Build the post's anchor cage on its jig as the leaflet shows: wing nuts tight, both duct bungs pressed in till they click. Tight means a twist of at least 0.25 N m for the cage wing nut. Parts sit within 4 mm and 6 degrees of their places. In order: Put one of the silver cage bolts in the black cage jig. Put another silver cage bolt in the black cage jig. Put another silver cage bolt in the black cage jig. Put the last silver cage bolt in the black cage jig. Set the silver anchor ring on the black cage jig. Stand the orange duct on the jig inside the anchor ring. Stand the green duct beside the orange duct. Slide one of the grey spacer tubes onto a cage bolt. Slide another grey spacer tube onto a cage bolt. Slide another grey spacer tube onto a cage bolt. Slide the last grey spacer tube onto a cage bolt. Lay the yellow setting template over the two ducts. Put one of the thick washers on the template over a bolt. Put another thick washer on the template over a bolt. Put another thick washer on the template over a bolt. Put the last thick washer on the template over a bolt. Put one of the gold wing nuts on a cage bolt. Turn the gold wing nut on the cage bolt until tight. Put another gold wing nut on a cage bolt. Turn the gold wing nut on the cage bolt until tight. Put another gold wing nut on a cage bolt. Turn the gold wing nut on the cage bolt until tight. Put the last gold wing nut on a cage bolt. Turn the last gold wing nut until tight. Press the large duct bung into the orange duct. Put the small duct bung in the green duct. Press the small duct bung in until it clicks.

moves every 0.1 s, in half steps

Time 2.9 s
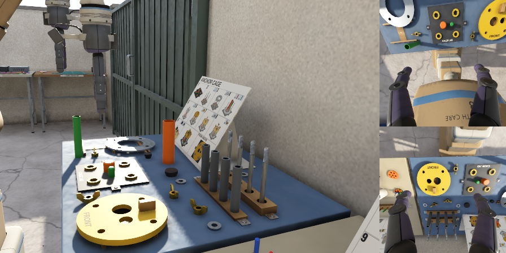C514 R450526407500600500467500594126t500426646i500574647e429446356 L410512460500600500533500406126t500575646i500426647e373439503

R497498500 L497498500
R497492500e511506502 L497492500
R497478500e524508500 L497478500e507488501
R497462500e531502501 L497462500e510476501
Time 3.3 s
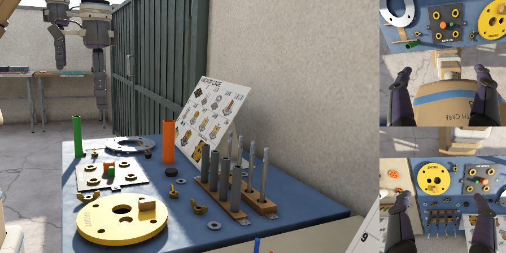C514 R450523407500600500467500594126t500426646i500574647e431447356 L410509460500600500533500406126t500575646i500426647e373438503

R497450500e524488506 L497450500e508466499
R497446500e510472506 L496448502e505462497
R496452502e502464507 L496454502e507464498
R496458502e500460506 L497458500e508466499
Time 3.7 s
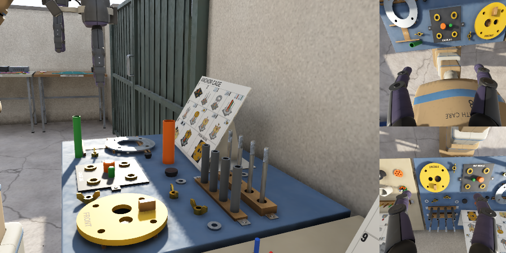C514 R450513407500600500467500594126t500426646i500574647e434442356 L410499460500600500533500406126t500575646i500426647e374430503

R497464500e503462503 L497462500e514468502
R497478500e506474502 L497478500e519482506
hold
hold
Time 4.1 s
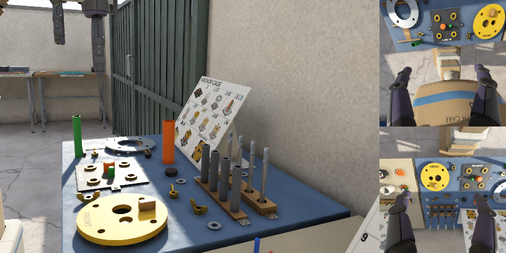C514 R451509407500600500467500594126t500426646i500574647e435436356 L410496460500600500533500406126t500575646i500426647e377425504

L496498502
hold
hold
B502500501
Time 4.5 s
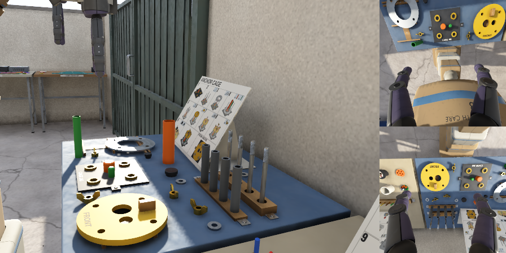C514 R450509407500600500467500594126t500426646i500574647e435436356 L410495460500600500533500406126t500575646i500426647e377425504

B510501504
B520503507
B529504510
B533504512
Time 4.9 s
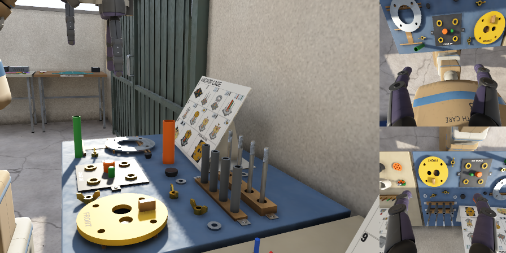C514 R459509414500600500465500594126t500426646i500574647e443436362 L418495466500600500535500406126t500575646i500426647e382426507

B537504514
B535504513
B530504511
B522503508
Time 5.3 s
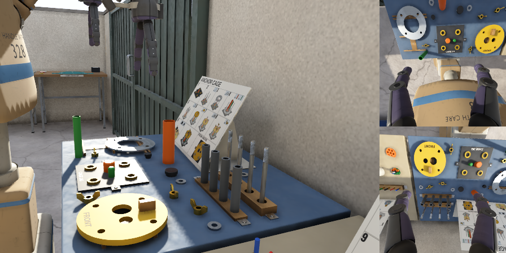C514 R472509424499600500461500592126t500426646i500574647e458436371 L429496475499600500538500408126t500575646i500426647e392425515

B511501504
hold
hold
hold
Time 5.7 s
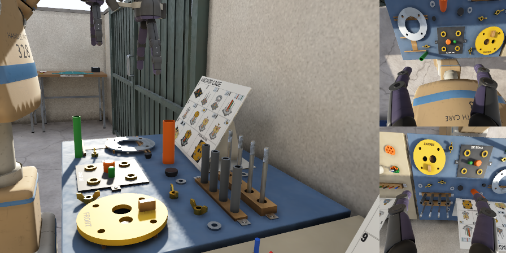C514 R473509425500600500461500592126t500426646i500574647e461436373 L429495475500600500539500408126t500575646i500426647e394425517

hold
hold
hold
hold
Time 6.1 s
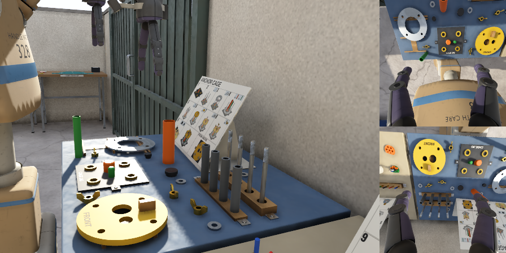C514 R474509425500600500461500592126t500426646i500574647e461436373 L430495475499600500539500408126t500575646i500426647e394425517

R499498501t500501500i500499500 L495498503500498500500
R516498506501500496500t500512500i500488500e496496510 L491500519500486500500e493498517
R536504513502500494500e497494516 L487508542500472500500e481496537
R557520523505500488500t500510499i500489499e508512521 L480526565500452500500e471498557
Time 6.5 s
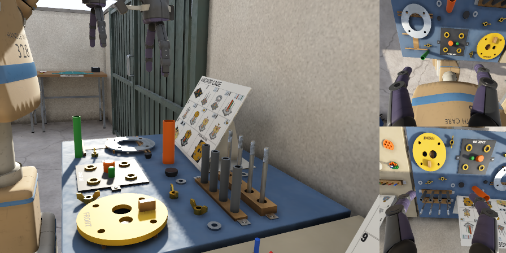C514 R479510427502600501461500592109t500437646i500562647e460435375 L428497481499600500552500415126t500575646i500426647e392425520

R574540531507500483500t500507499i500490499 L475544579500432500500e462502568
R586554533510500477500t500506500i500489500 L474552581500420500500e466512572
R594562532511500472500t500506500i500488500 L472554580500414500500e479526572
R594566532512500471500t500506500i500488500 L473554575500410500500e487538572
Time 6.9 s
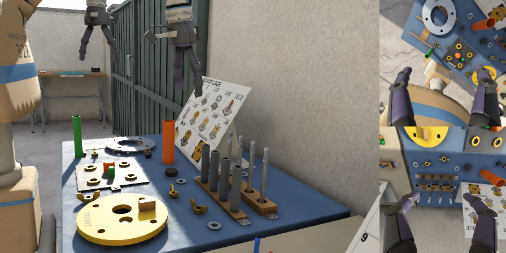C514 R499523434518598508461500592088t500445646i500550647e465443379 L423509498500600499591500458126t500575646i500426647e385428536

R594568532512500468500t500507500i500488500 L476556572501408499500e487542566
R594570532512500468500t500508500i500488500 L477556571501408499500e482536556
R590568531512500471500t500508500i500488500 L477554571501410501500e477526547
R585564530513500474500t500508500i500488500 L475556574501410501500e476532548
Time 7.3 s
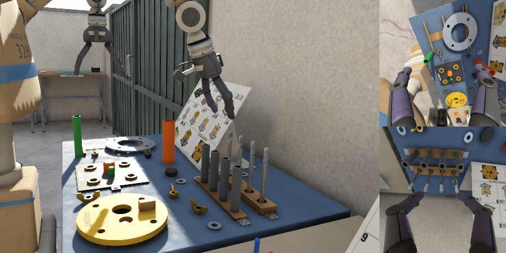C514 R519537442537592515461500592065t500454646i500535647e471454384 L419521514500600500597500525126t500575646i500426647e380435549

R578558526511500478500t500508500i500488500 L475560577501410501500e475544553
R558544519506500484500t500508500i500488500 L475560577500418500500e473550551
R536528513504500490500t500512500i500495500 L476556572501428499500
R517512507t500512500i500495500 L479544557503448500500
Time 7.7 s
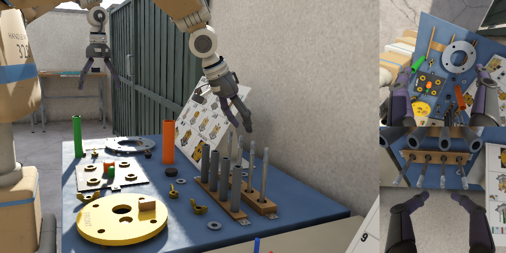C514 R531546446545587519461501592041t500466646i500524647e473463389 L414534530500600499568501573126t500575646i500426647e373445560

R504504501503500497500t500512500i500497500 L487528536503468500500
Rt500502500i500498500 L494512516
Rt500509497i500483494 L497504503501494499500
Rt500505500i500499500 L499498499500498500500
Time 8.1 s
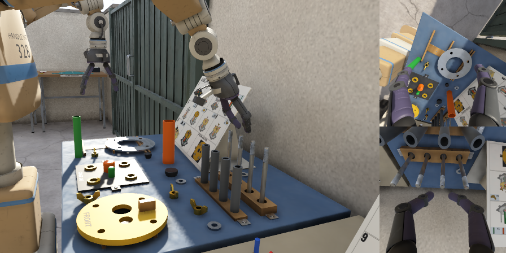C514 R531546446546587519461500592022t500476645i500515644e473464389 L413537534500600500560500580126t500575646i500426647e371449563

Rt500504501
Rt500502500i500499500
Rt500500501i500503501
hold
hold
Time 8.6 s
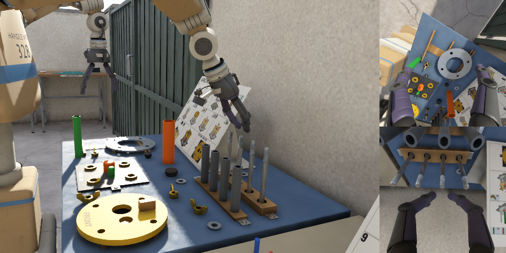C514 R531546446546587519461500592024t500478646i500519646e473464389 L413537534500600500560500580126t500575646i500426647e371449563

R498496496 L498496496
R497494495 L497494495
hold
hold
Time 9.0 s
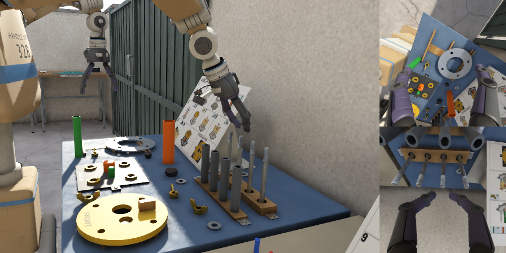C514 R531546446546587519461500592025t500478647i500520647e473464388 L413537533500600500560500580126t500575646i500426647e371448563

hold
R500524497
R500550497e507544507
R498564496e509554508
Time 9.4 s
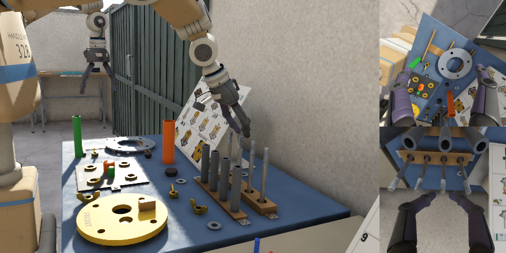C514 R531552446546587519461500592025t500478647i500520647e474468389 L413537534500600500560500580126t500575646i500426647e371449563

R498566496e506554511
R498552496
R497532497500498500500
R497514497
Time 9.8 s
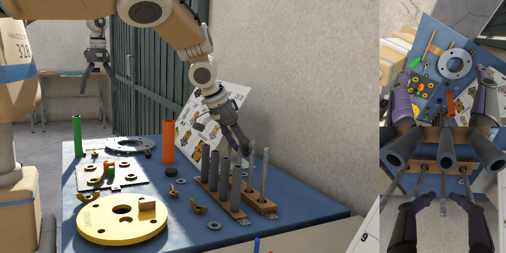C514 R532563446546587519461500592025t500478647i500520647e475476389 L413537533500600500560500580126t500575646i500426647e371448563

R497504497
hold
hold
hold
Rt500506499i500495500
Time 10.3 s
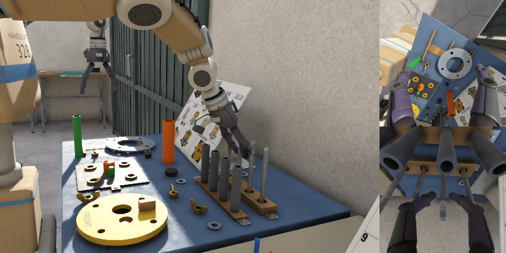C514 R532564446546587519461500592025t500478647i500520647e475477390 L413537533500600500560500580126t500575646i500426647e371448563

hold
Rt500506500i500495500
Rt500505500i500495500
Rt500505500i500495500
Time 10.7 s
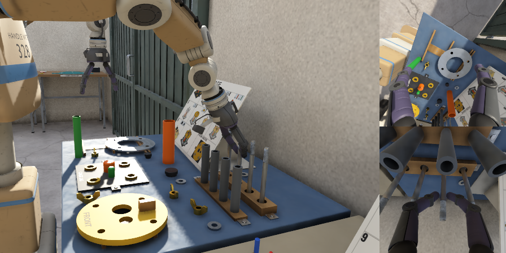C514 R532564446546587519461500592011t500486646i500514647e475477389 L413537533500600500560500580126t500575646i500426647e371448563

Rt500505500i500495500
Rt500505500i500498500
Rt500506497i500489495
Rt500512494i500479490
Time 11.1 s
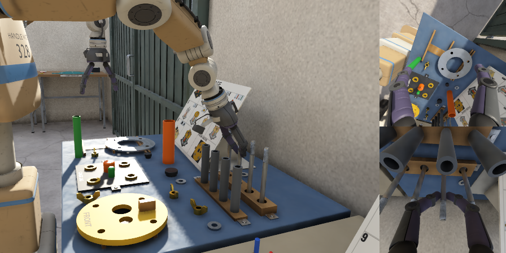C514 R532564446546587519461500592007t500489646i500512647e475477389 L413537533500600500560500580126t500575646i500426647e371448563

Rt500517490i500472484
R499486499i500473485
R497464497t500519491i500472485
R497444497500498500500
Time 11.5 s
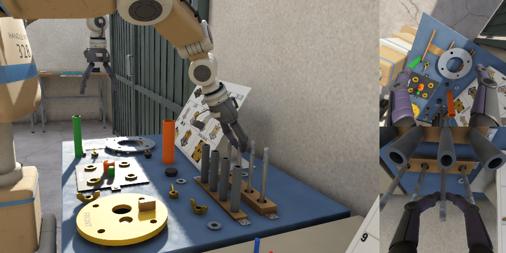C514 R531560446546587519460500592004t500490645i500511646e475475389 L413537533500600500560500580126t500575646i500426647e371448563

R497430497500490500500t500520490i500470483
R490412499500480500500
R479398500500470500500
R461394505500460500500e488432460
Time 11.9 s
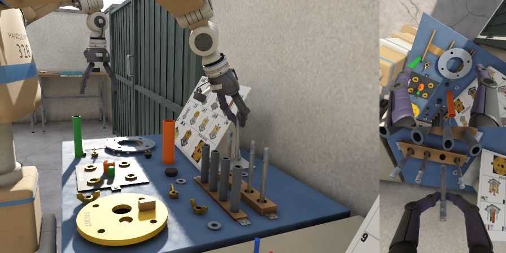C514 R529541446542587527445500584004t500490645i500511646e474464383 L413537533500600500560500580126t500575646i500426647e371448563

R441408509500456500500e485438460
R421428513500452500500
R403450519500448500500
R389468522499444501500
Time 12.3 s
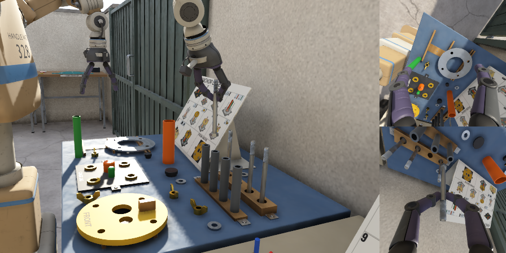C514 R511528450531586540419501559004t500490645i500511646e471453373 L413537533500600500560500580126t500575646i500426647e371449563

R382486524500440503500
R381504523500436503500e499498483
R380514524501434501500e501502493
R381522526501434501500
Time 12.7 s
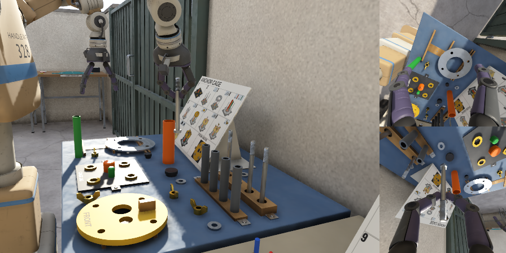C514 R486529456510586549402501518004t500490645i500511646e470451368 L413537533500600500560500580126t500575646i500426647e371448563

R381528526500434503500
R381534526499434501500
R384536526500436500500
R387540525501438501500
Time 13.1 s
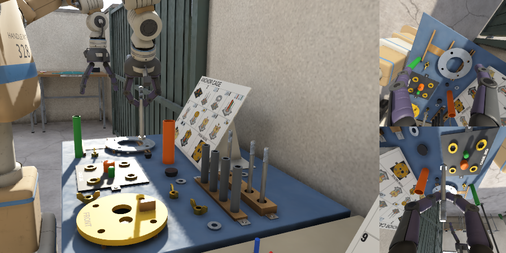C514 R460537461486587548405501470004t500490645i500511646e472455374 L413537533500600500560500580126t500575646i500426647e371449563

R391542524500440503500e503520564
R391544524500444503500e497520572
R391546524500448500500
R398548522500454500500
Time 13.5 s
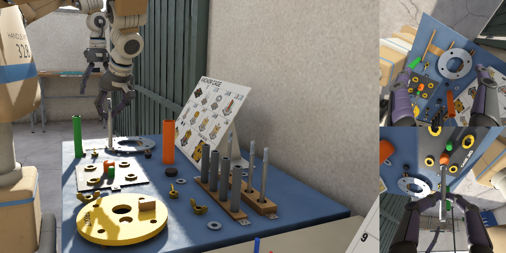C514 R437547467468587537425500434004t500490645i500511646e471459389 L413537534500600500560500580126t500575646i500426647e371449563

R409548518501462501500
R429544514501470501500
R452534509500480500500
R475520502500490500500
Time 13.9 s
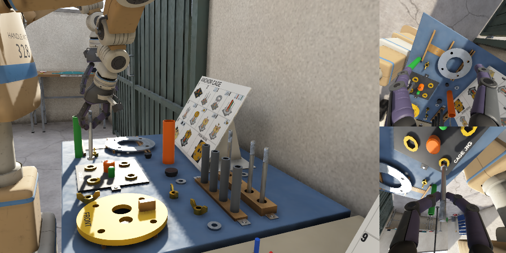C514 R423556470460587530439500421004t500490645i500511646e469466402 L413537534500600500560500580126t500575646i500426647e371448563

R489508498
hold
hold
hold
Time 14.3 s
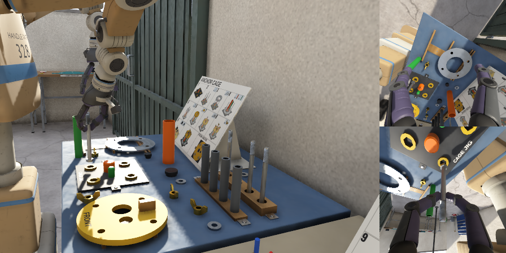C514 R423557470460587530439500421004t500490645i500511646e469468403 L413537533500600500560500580126t500575646i500426647e371448563

hold
R499498499500498500500
R501498499
hold
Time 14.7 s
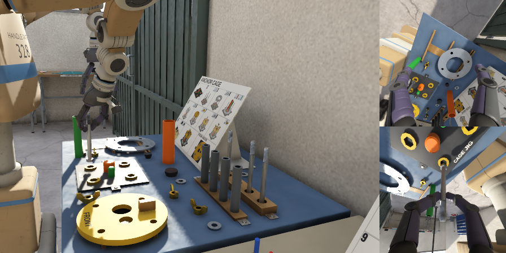C514 R423557470460587530440500420004t500490645i500511646e468468404 L413537534500600500560500580126t500575646i500426647e371448563

hold
hold
R499508499500498497500
R497518500
